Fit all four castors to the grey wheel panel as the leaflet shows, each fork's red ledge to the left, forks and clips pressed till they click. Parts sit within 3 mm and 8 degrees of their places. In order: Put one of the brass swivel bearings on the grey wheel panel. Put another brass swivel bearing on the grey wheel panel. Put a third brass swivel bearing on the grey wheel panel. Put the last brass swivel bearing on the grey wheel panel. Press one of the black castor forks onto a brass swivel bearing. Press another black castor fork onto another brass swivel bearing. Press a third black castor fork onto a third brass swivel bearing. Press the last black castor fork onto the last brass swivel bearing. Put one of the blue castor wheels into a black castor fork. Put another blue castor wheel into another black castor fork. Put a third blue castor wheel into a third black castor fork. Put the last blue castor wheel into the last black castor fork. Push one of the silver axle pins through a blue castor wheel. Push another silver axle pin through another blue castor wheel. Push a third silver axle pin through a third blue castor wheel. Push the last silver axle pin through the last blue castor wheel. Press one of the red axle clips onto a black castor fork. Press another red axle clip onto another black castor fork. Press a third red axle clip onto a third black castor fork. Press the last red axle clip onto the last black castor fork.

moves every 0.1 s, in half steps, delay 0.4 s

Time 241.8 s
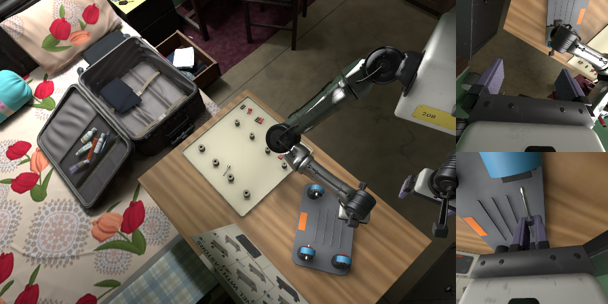C563 R567808322500600500597500476013e511752382 L593711308500600500412500548094e661673264

R507500532
R506500526
R505502518502500499500
hold
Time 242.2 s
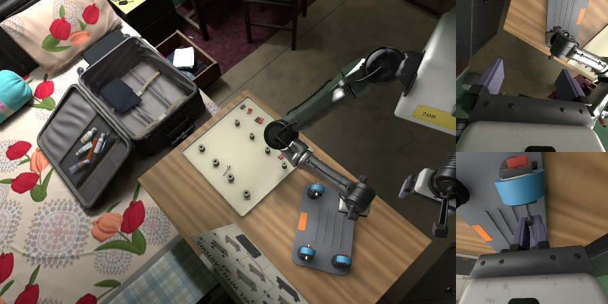C563 R569808329500600500597500476013e510752385 L593711308500600500412500548094e661673264

R501502502
hold
hold
hold
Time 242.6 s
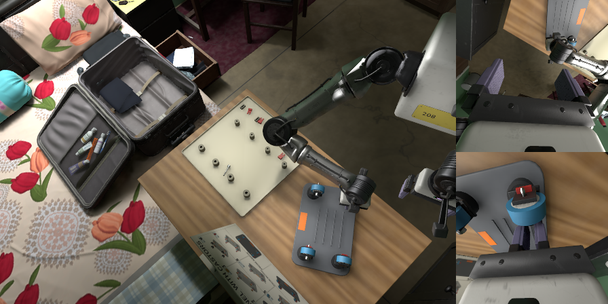C563 R570808334500600500597500476013e510752389 L593711308500600500412500548094e661673264

hold
R501500502
hold
hold
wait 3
